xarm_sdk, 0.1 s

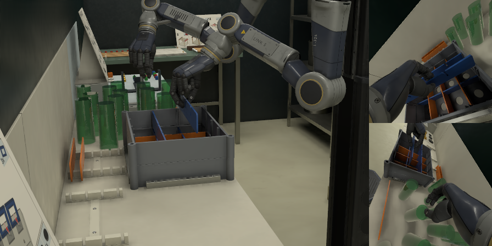R 466 -346 192, 0 0 -100, 42 91 0, 15, tips 15 32 124, 24 61 125, 6 62 125, -10 40 67, -22 39 60. L 397 -28 161, 11 4 -99, -99 -6 -11, 0, tips 15 -40 123, 24 -54 124, 7 -55 125, -10 -43 56, -22 -41 51. Base. Camera 609 1262 475, -15 -95 -27, -99 17 -3
right.set_servo_cartesian([465.7, -345.8, 191.7, -179.8, -0.2, 155.2])
right.set_gripper_position(130)
right.move_thumb(15.2, 32.1, 123.9)
right.move_index(23.5, 61.4, 125.1)
right.move_middle(6.1, 62.3, 125.0)
right.move_ring(-10.0, 40.0, 66.6)
right.move_little(-21.5, 39.2, 60.1)
left.set_servo_cartesian([397.4, -27.8, 160.8, -173.8, 1.6, -86.3])
left.set_gripper_position(0)
left.move_thumb(15.4, -40.2, 123.2)
left.move_index(23.6, -53.8, 124.5)
left.move_middle(7.1, -54.9, 124.6)
left.move_ring(-10.3, -42.6, 56.2)
left.move_little(-21.9, -41.3, 51.3)
base.move(0.0, 0.0, 0.0)

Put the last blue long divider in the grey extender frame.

right.set_servo_cartesian([465.6, -345.8, 191.7, -179.8, -0.2, 155.2])
right.set_gripper_position(133)
right.move_thumb(15.1, 31.9, 123.7)
right.move_index(23.5, 61.6, 125.1)
right.move_middle(6.0, 62.4, 124.9)
right.move_little(-21.3, 39.3, 60.2)
left.set_servo_cartesian([397.7, -27.8, 158.3, -174.3, 0.8, -86.3])
left.move_thumb(17.9, -53.3, 118.2)
left.move_index(21.7, -45.8, 121.0)
left.move_middle(5.5, -46.6, 120.2)
left.move_ring(-10.7, -42.2, 55.9)
left.move_little(-21.4, -41.3, 51.2)
base.move(0.0, -0.1, 0.0)
